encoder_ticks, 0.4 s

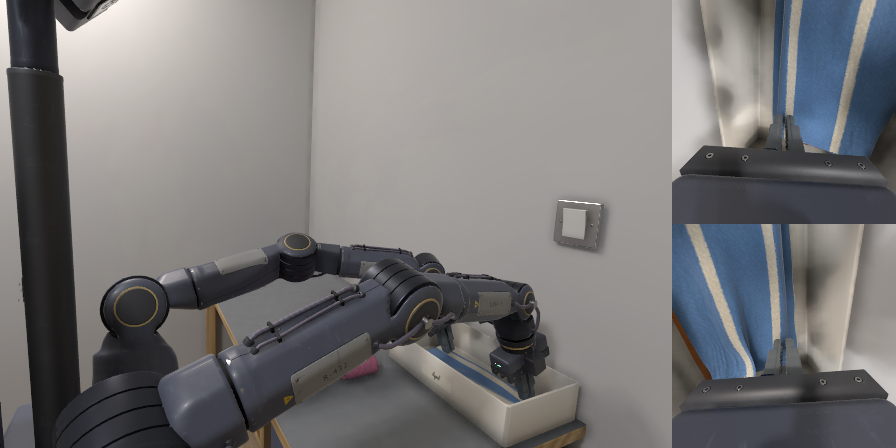R joints -11 76 -6 28 -19 59 -76, 768 -104 795, 37 0 -93, 93 0 37, 5. L joints 2 77 43 33 -71 65 -65, 764 119 794, 38 0 -93, -93 -1 -38, 5. Torso joints 410. Base. Camera 84 -577 1231, 44 88 -14, 90 -44 4
1922,2912,1977,2366,1830,2714,1184,5,2075,2927,2541,2422,1241,2791,1310,5,410,0,0,2048

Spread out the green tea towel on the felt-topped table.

1928,2949,1982,2289,1833,2750,1169,7,2058,2950,2543,2364,1246,2799,1279,7,410,0,0,2048
